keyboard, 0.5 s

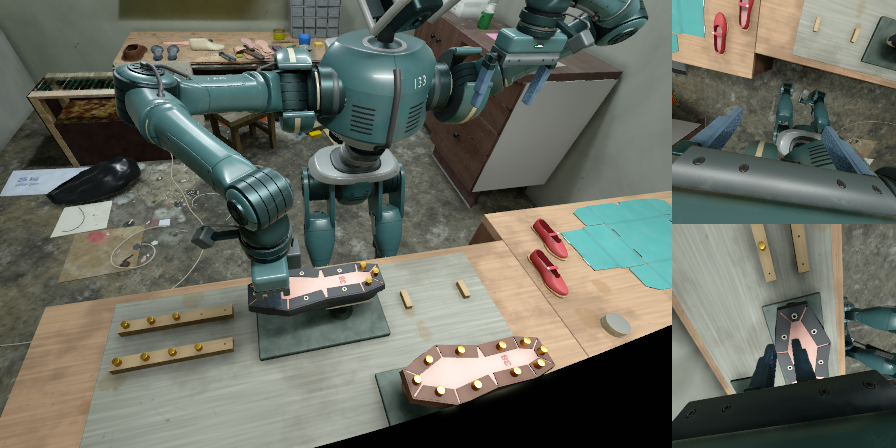R -70 473 278, 1 100 -1, -21 1 98, 22. L 357 280 624, 0 100 0, -98 0 -22, 110. Base. Camera 1541, 5 73 68, 100 -7 0

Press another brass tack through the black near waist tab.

R> a99 f48 s28
